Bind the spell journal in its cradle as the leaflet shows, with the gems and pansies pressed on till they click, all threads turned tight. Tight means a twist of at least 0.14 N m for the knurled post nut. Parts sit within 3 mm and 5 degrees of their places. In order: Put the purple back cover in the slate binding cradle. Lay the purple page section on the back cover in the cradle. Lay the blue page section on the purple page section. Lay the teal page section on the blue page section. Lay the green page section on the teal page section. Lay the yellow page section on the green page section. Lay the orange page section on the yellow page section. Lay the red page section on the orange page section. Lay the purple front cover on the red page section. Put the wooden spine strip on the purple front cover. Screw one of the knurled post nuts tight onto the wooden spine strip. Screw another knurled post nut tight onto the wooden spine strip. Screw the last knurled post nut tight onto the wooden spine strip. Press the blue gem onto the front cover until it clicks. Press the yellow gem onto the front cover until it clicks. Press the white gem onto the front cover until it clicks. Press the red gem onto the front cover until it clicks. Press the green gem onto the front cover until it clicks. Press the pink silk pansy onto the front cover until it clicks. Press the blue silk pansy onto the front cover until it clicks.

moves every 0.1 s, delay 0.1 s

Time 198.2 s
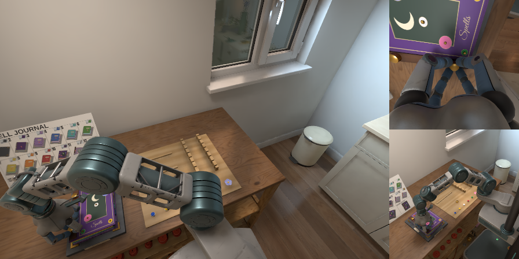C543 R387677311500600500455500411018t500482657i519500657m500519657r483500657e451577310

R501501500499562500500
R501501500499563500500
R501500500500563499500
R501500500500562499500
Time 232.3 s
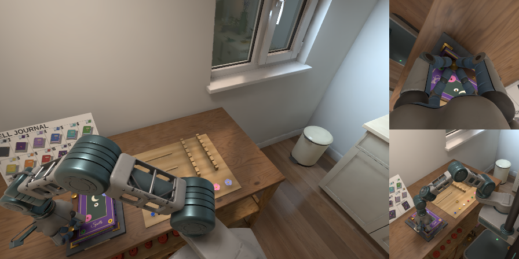C543 R387677311500600500466500594021t500479655i519500655m500519655r481500655e448574308

R501503499t500503499i494500498m500494498r506500498
R501503500500498500500t500498501i501500501m500502501r499500501
R501503500499502500500i504500502m500505503r497500502
R501504500499512499500
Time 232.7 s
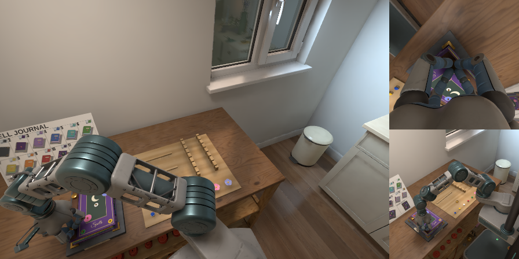C543 R387677311499600500451500587013t500482654i514500653m500514653r485500653e449574308

R501504500500521499500i502500501m500502501
R500504499500517499500
R501503499500508500500
hold
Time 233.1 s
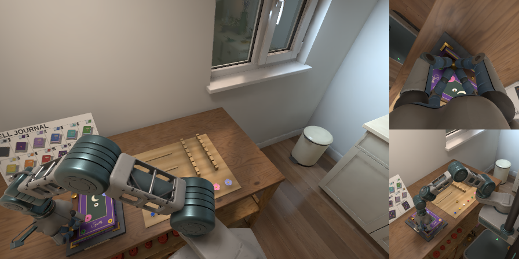C543 R387677311500600500470500595017t500481655i516500654m500517654r485500653e448574308

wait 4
R501502499
R501501499
Rt500499501i502500501m500502501r497500502
R500501500t500496502i505500502m500505502r494500503
Rt500495502i508500503m500507503r491500503
R500501500i508500503r492500503
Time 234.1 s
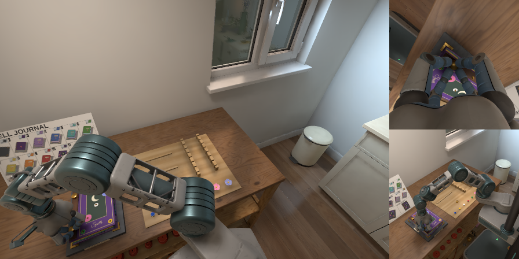C543 R387677311500600500470500596022t500478656i519500655m500520655r481500656e448574308

Ri505500502
Ri502500501r498500501
Rm500501500
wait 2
R500500500500488500500t500501500i496500499m500497499r504500499
